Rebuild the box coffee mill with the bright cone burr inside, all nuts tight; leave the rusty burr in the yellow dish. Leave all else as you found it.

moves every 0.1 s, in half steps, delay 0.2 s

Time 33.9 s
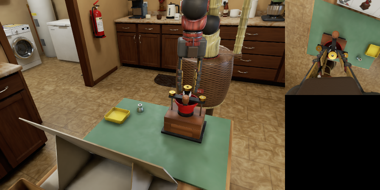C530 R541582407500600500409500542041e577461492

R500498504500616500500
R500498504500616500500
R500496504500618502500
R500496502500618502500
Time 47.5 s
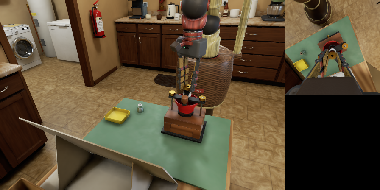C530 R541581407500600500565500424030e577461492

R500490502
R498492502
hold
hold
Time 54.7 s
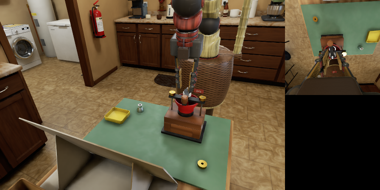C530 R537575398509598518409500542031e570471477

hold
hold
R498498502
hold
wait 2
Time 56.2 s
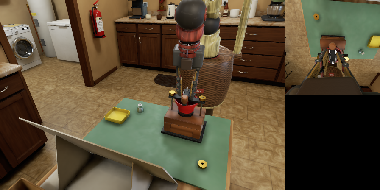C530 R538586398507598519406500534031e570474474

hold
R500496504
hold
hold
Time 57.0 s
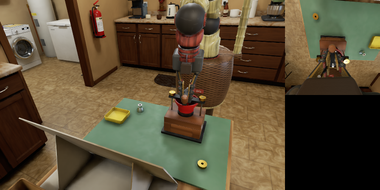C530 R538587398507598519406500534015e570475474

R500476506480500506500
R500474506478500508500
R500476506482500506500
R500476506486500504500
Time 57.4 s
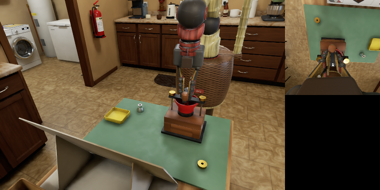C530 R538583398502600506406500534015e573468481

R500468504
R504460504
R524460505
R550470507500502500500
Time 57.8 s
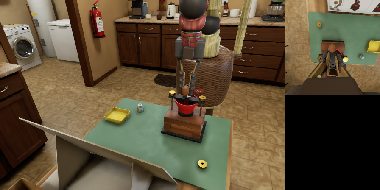C530 R538578399500600500406500534015e575464486

R580490510
R598508514500504500500
R602530514
R596546512500504498500
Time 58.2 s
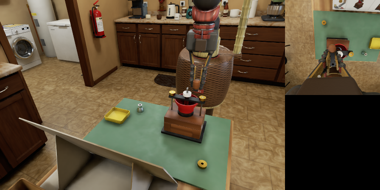C530 R553576401500600500406500535015e582460490

R584564512500504498500
R574576512498504498500
R562586511498504498500
R552592509500504498500
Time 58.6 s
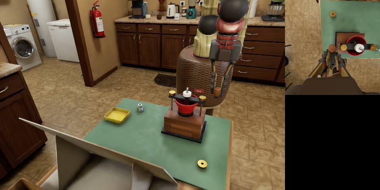C530 R571589402500600500407500538015e588462488

R538598507500504498500
R530604507498504498500
R520602508498504500500
R512594506498504500500
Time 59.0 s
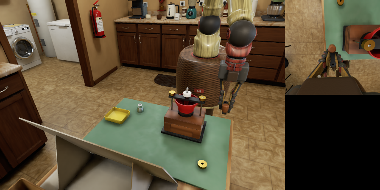C530 R580609403501600501409500541015e590469480

R506578504
R502560502498502500516
R500540504
R498526504
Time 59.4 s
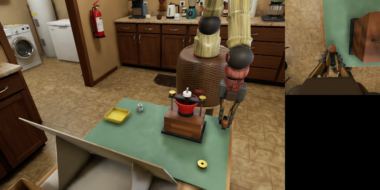C530 R582627404500600501409500542015e590478471

hold
R498500502
hold
hold
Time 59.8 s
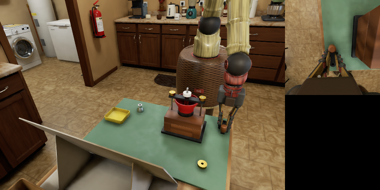C530 R582630404500600500410500543015e590480470

hold
hold
hold
hold
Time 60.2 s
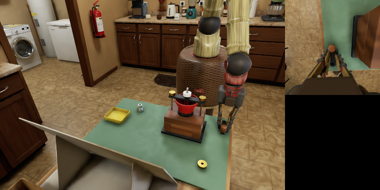C530 R582630404500600500410500543027e590480470

hold
R498480502
R498456502500500500512
R498422502
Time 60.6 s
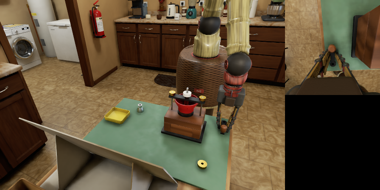C530 R582630404500600500410500543030e590480470

R498400504
R492386502
R484386504
R472390503
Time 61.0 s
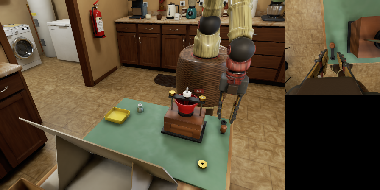C530 R581609404500600500409500543042e591470479

R460394505
R446402505
R432408507
R420422510
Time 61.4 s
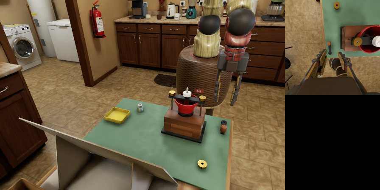C530 R573588405500600500409500542043e589461489

R410434510
R404452512
R402466512
R414484512
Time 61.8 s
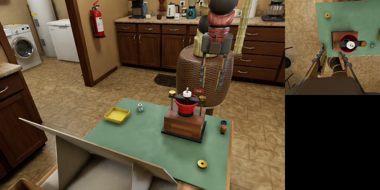C530 R557577406501600500410501543043e584458494

R430496509
R456506507
R476510505
R492506504
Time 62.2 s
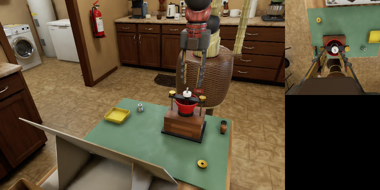C530 R542576407501600500409501543043e578459494

R498500504
hold
hold
R500512502
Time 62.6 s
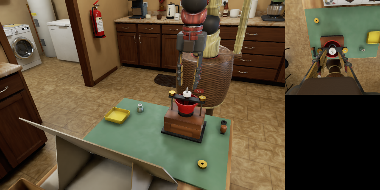C530 R541577408500600500409500543043e577460493

R498528502
R498540502
R500540502500500500479
R500532504
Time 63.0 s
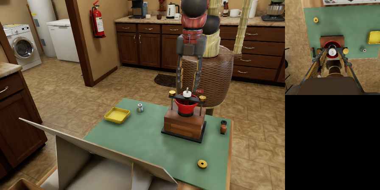C530 R541584407500600500410500543043e576461491

R500518504
hold
hold
R500498502
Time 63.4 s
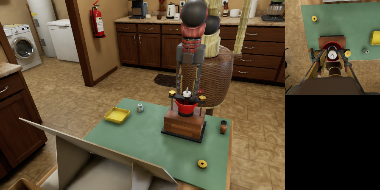C530 R541587408500600500410500543038e576463490

hold
hold
hold
R498498502498500500490
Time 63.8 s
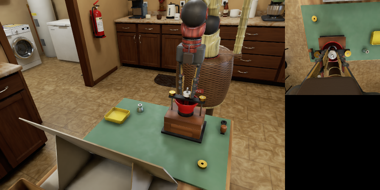C530 R541587408500600500410500543030e576463489

hold
Re494500486
hold
R500498504
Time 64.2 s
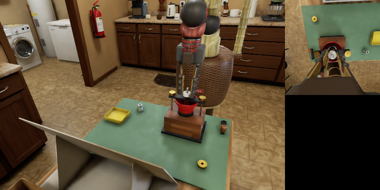C530 R541587407500600500409500543030e576463490

hold
R500488504
R500468504
R500446502
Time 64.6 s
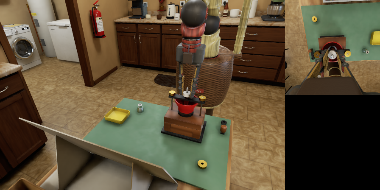C530 R541587408500600500410500543029e576462490

R500432502
R502438494502500498500
R508456480
R517486458
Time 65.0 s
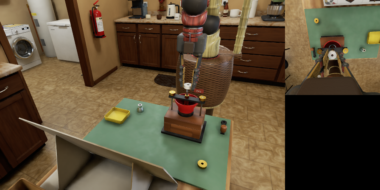C530 R541575407500600499409500543029e578459493

R529516437
R534542425
R536558423
R534568427
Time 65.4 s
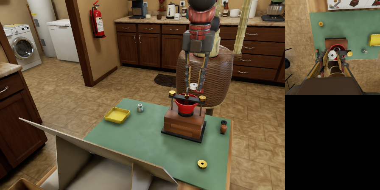C530 R546578395501600501409500542029e578464484

R531574433496500500500
R527578439
R527582443
R525588449
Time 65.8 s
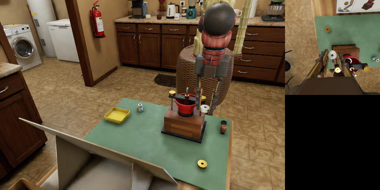C530 R553593380501600501410500543029e578476470

R523592453
R517592462
R511592472
R508582482
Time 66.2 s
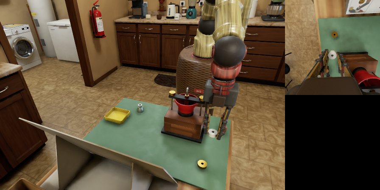C530 R558612370501600501410500543029e578490458

R504568494
R502548500498500500514
R500532504
R498516502
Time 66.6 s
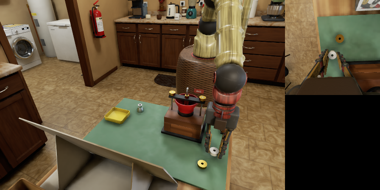C530 R559628367501600501410500543029e578499452

hold
hold
hold
R500476502498500500493
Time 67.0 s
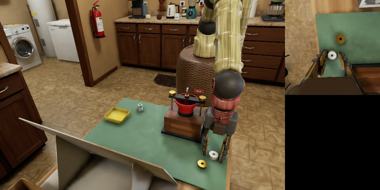C530 R559630367501600500410500543044e578501452

R500450504
R496418508
R490400514
R482390522
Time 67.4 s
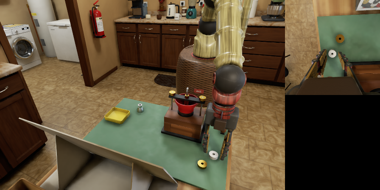C530 R559622367501600499410501543044e578495455

R477390535502500500500
R471396545
R465402553
R459410561
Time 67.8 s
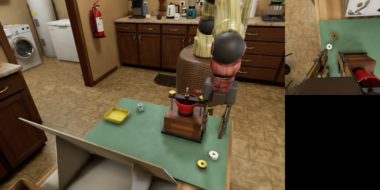C530 R554598375500600499410501543037e578482464

R455416567
R450426575
R448434579
R444444585
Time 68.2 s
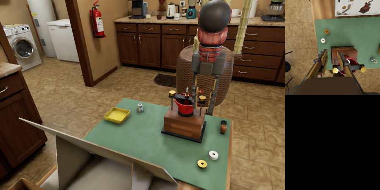C530 R546583386500600499410501543037e576469478

R440456589
R440476591
R442496585
R455520567
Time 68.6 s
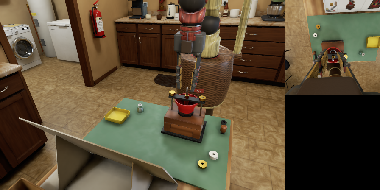C530 R534575404501600499410501543037e574461491

R469538545
R487538524
R494528510
R500510504
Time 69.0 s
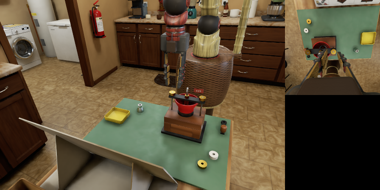C530 R527581414501600500410501543037e571461494

hold
hold
hold
R500516502
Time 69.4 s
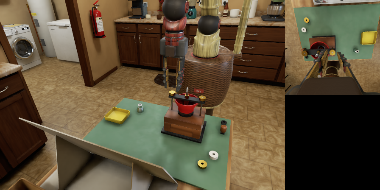C530 R527583414500600500410500543037e571461494

R500534502500500500478
R502538502
R500526500
hold
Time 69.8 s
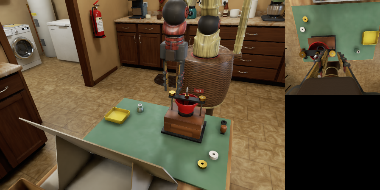C530 R527588414501600500410500543037e570463492

R500502504
R500496504
hold
hold
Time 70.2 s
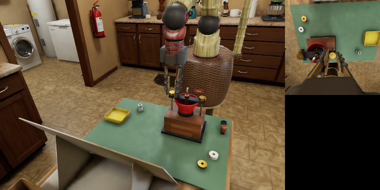C530 R527590414500600500410500543024e570464491

R502496504500454500500
R502496504500410500500
R502496504500386500500
R502496504502384500500
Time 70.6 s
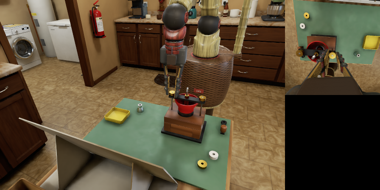C530 R527590414500600500401500514024e570464491

R502496504502384500500
R500496504500384500500
R500496504500384500500
R500496504500384500500
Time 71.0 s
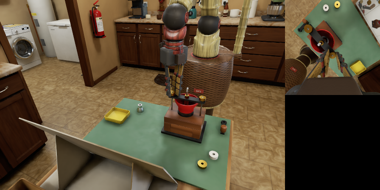C530 R527590414500600500429500430024e570464491

R500496504500386500500
R500496504500386500500
R500496504500384500500
R500496504500386500500
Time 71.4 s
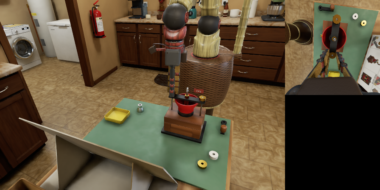C530 R527590414500600500492500400023e570464491

R500496504500398500500
R500496504500414500511
R500496504500438500500
R498496504500462500500
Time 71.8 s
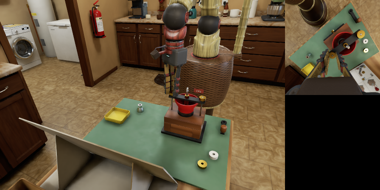C530 R528590414500600500560500420024e570464491

R498496502500482500500
hold
hold
R500498502
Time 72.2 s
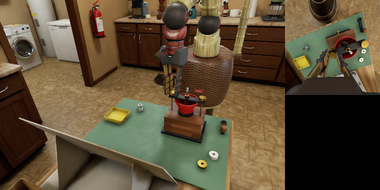C530 R527590414500600500573500432031e570464491

hold
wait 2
R500496504500546500500
R500496504500592500500
R500496502500614500500
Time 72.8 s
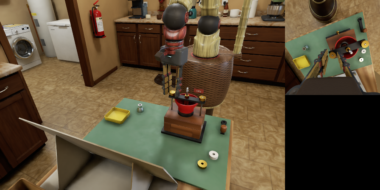C530 R527590414500600500565500424035e570464491

R500498502500616500500
R500498502500618500500
R500498502500618500500
R500496502500616500500
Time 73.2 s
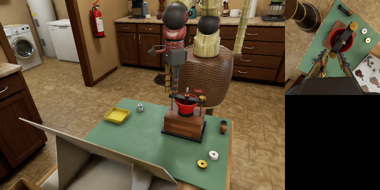C530 R527590414500600500499500400035e570464491

R500496502500616500500
R500496502500616500500
R500496502500616500500
R500496502500616500500
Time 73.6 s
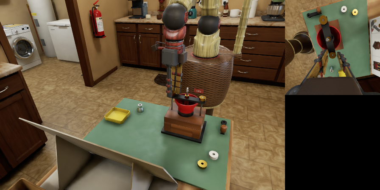C530 R527590414501600500425500434035e570464491

R500496504500618500500
R500498504500618500500
R500498502500616500500
R500498502500616500500
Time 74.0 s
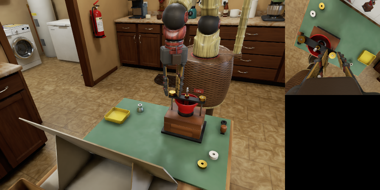C530 R527590414501600500401501511035e570464491

R500496502500616500500
R502496502500616500500
R502496502500618500500
R500496502500618500500
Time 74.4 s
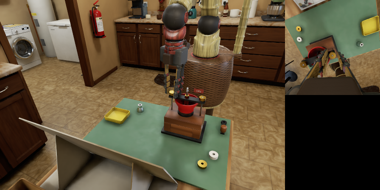C530 R527590414500600500441500581035e570464491

R500496504500616500500
R500496504500616500500
R500498502500616500500
R500498502500616500500
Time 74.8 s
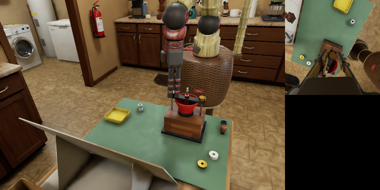C530 R527590414500600500521500598035e570464491

R500498502500618500500
R500496502500618500500
R500496502500614500500
R500496502500600502500
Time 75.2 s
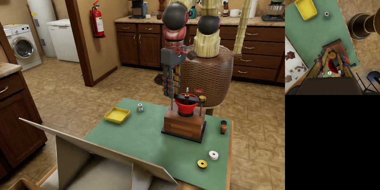C530 R527590414501600500587499550035e570464491

R500496504500584502485
R502496502500560500500
R500498502500538500500
R500498502500518500500
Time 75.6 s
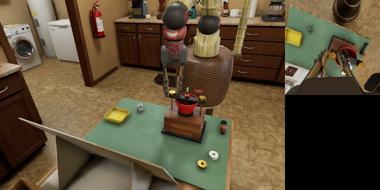C530 R527590414500600500598500481034e570464491

Re496496490
hold
hold
R500496504500500500494
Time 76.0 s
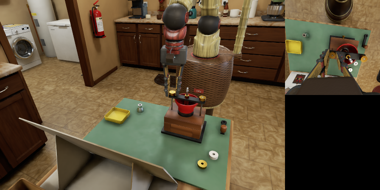C530 R527590414500600500596500473024e570464491

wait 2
R500496504500454500500
R500496504500408500500
R500496504500384500500
R500496502500382500500
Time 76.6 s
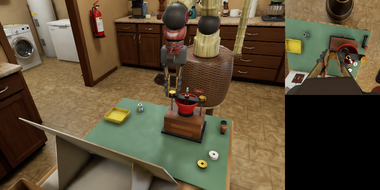C530 R527590414500600500600500494024e570463491

R500496502500382498500
R500496502500384498500
R500496502500384498500
R500496502500384498500
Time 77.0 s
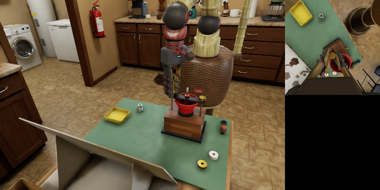C530 R527590414500600500572500570024e570463491

R500496502500382498500
R500496502500382500500
R500496502500384500500
R500496502500384500500
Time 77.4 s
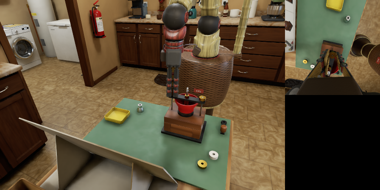C530 R527590414500600500486500599024e570464491

R502496502500382500500
R502496502500382500500
R502496502500384500500
R502496502500384498500
